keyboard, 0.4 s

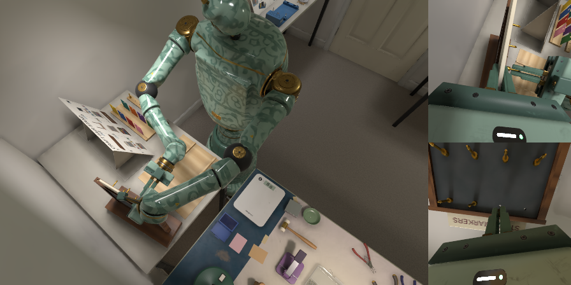R -269 924 306, -55 23 -80, 82 33 -47, 5. L -279 881 257, -52 81 29, 49 0 87, 8. Base. Camera 1156, 0 87 50, 100 0 0

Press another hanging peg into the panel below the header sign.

R> a6 f5 s7 x5 L> x8
